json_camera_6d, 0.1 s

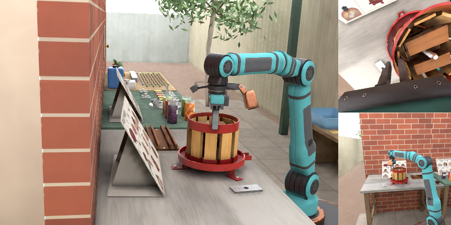R 170 47 1509, -3 97 25, 5 -25 97, 18. Camera 594, 4 -97 -23
{"arm": {"position": [0.170, 0.047, 1.509], "rotation": [-0.998, -0.046, 0.040, 0.050, -0.248, 0.968], "gripper": 0.018}}

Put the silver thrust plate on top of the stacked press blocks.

{"arm": {"position": [0.169, 0.044, 1.508], "rotation": [-0.998, -0.045, 0.040, 0.050, -0.249, 0.967], "gripper": 0.018}}
